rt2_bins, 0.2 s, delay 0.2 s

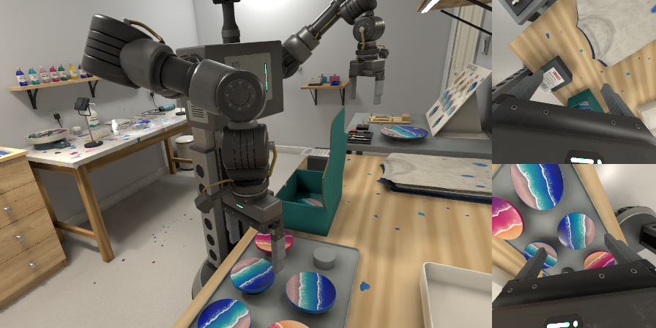R 547 -417 96, -1 0 -100, -100 3 1, 110. L 440 220 270, 0 0 -100, 91 -43 0, 110. Base. Camera 879 -711 449, -70 61 -37, 68 73 -8

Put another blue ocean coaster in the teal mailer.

0 128 128 128 128 128 128 1 128 128 128 128 128 128 0 128 128 128
